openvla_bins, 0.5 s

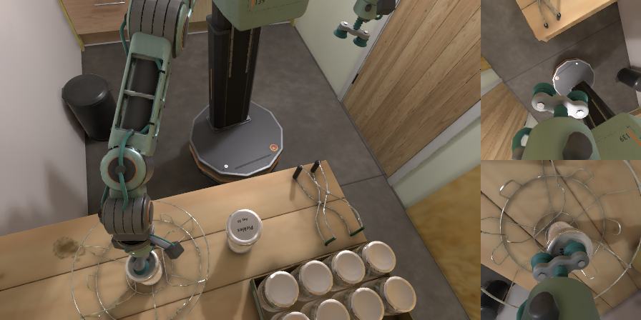R -212 215 631, -11 65 75, -14 74 -66, 40. L 250 -277 651, -18 53 83, -89 -44 9, 40. Camera 772, 8 -50 -86

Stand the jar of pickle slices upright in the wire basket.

157 88 96 118 133 124 255 128 128 128 128 128 128 255
